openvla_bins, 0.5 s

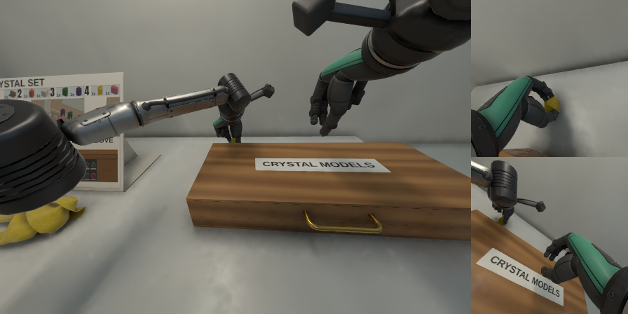R 166 -64 300, 7 71 71, 7 -71 70, 20, tips 15 29 125, 24 64 125, 6 65 126, -10 40 66, -22 39 59. L -1 -50 550, 16 78 61, 41 51 -76, 23, tips 16 -29 124, 24 -67 125, 6 -67 125, -10 -40 61, -21 -40 55. Base. Head 6 5. Camera 269, -5 -86 -51

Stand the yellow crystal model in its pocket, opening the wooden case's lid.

128 133 130 145 128 126 59 128 128 128 128 129 128 128 128 128 128 128 128 128 128 128 127 117 122 128 128 128 22 128 128 128 128 128 128 128 128 128 128 127 126 127 128 126 128 128 128 128 128
